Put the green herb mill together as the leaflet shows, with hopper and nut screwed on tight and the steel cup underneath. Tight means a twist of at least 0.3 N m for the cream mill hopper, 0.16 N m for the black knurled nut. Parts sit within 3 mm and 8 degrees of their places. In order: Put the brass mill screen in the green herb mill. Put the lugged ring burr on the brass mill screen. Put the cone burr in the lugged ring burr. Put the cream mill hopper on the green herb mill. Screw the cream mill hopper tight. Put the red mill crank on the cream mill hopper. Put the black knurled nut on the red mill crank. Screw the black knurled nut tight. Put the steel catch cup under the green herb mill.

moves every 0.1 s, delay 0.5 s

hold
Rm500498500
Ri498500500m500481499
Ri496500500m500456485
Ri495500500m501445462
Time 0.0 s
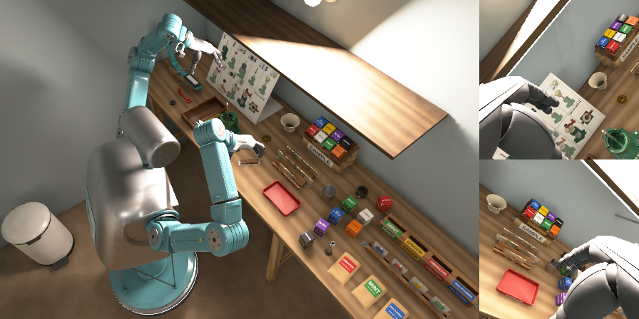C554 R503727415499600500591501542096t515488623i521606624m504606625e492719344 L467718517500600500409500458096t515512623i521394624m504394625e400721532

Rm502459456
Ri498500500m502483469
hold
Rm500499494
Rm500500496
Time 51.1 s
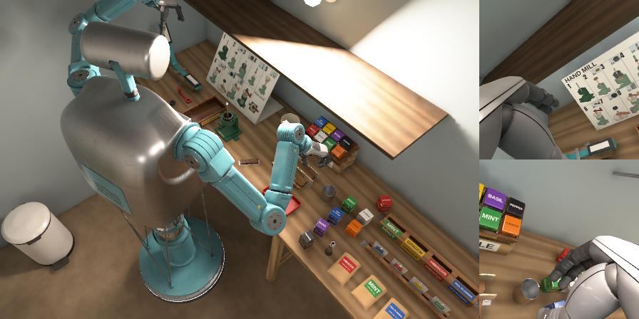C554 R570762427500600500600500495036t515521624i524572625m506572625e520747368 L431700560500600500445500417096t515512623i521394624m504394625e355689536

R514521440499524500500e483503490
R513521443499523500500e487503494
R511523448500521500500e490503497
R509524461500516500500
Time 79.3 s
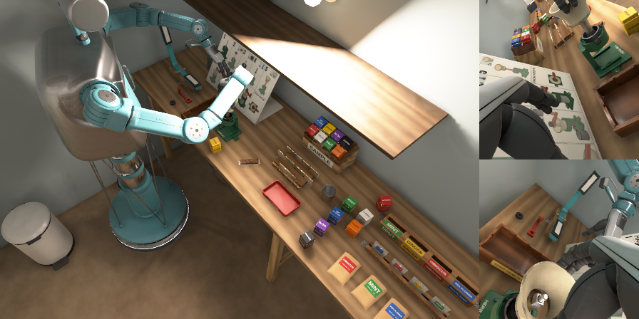C554 R485770523500600501452499588084t515497624i524597625m507596625e457733447 L471781586500600500423500564096t515512623i521394624m504394625e384721614

hold
hold
R499501500499500501500
R498502500
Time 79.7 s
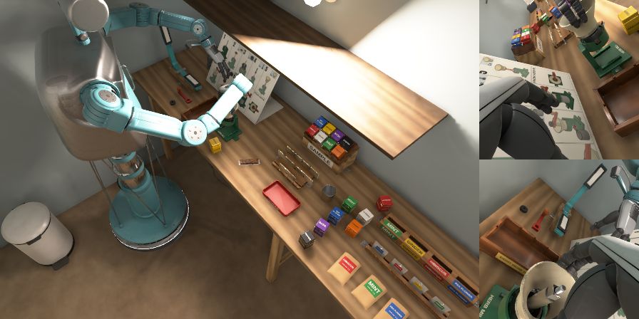C554 R485775522500600501452500588084t515497624i524597625m507596625e456734447 L471781586500600500423500563096t515512623i521394624m504394625e384721614

R498503500499500501500
R499504500
R500505500
R500505500
R500505500
R500505500t502520502
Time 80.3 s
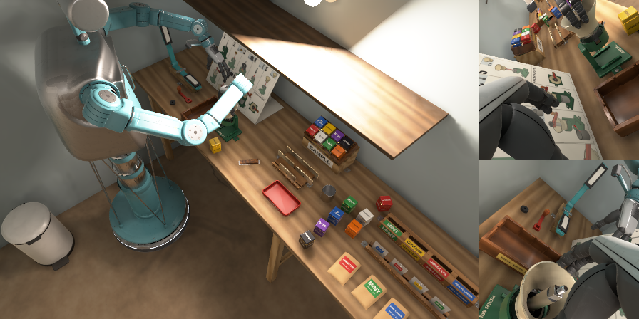C554 R485776522499600500452500588084t515497624i524597625m507596625e456734448 L471781586500600500423500563096t515512623i521394624m504394625e384721614

R500505500
R500505500
hold
R500500500
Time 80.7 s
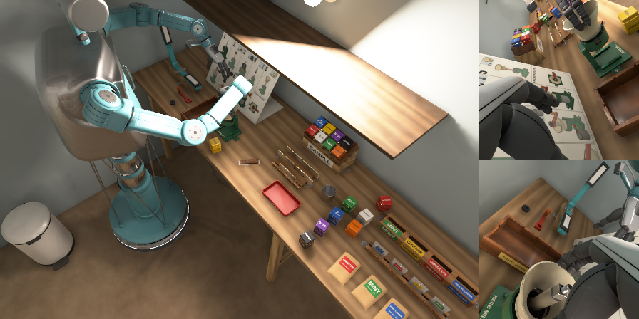C554 R484778522499600499452500588084t515497624i524597625m507596625e456735448 L471781586500600500423500563096t515512623i521394624m504394625e384721614

hold
hold
hold
hold
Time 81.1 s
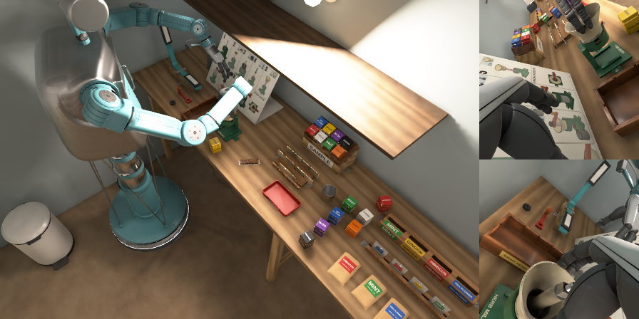C554 R484779522499600499452500588084t515497625i524596625m507595625e455735448 L471780586500600500423500563096t515512623i521394624m504394625e384721614

hold
R500500499500506500500t501522501
R500500499500517500500
R500501499500531500500
R500501499500543500500
R500501500500549499500i498487502m500490500
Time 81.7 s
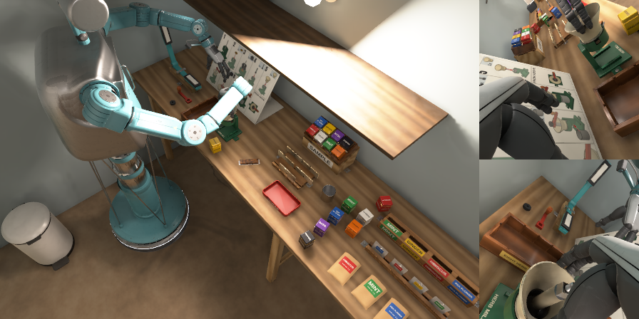C554 R484779522499600499452500588084t515497625i524596625m507595625e456735448 L471781586500600500423500563096t515512623i521394624m504394625e384721614

R500501500500551499500
R500501500500552500500
R501501499500552500500
R501502499500552500500
